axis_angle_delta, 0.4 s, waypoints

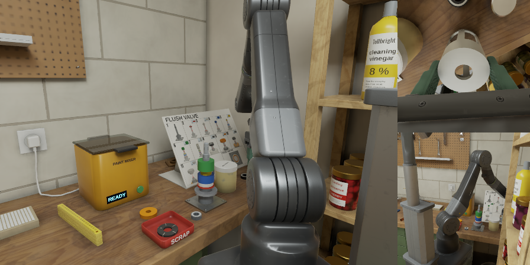R 461 -267 103, 0 0 -100, -11 -99 0, 68. Base. Camera -262 316 417, 89 -40 -21, -41 -91 0

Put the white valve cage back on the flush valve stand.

position: -0.1 1.3 6.9; rotation: 0.04 0.04 1.00 2.8; gripper: 5.8
base: 0.0 0.0 0.0
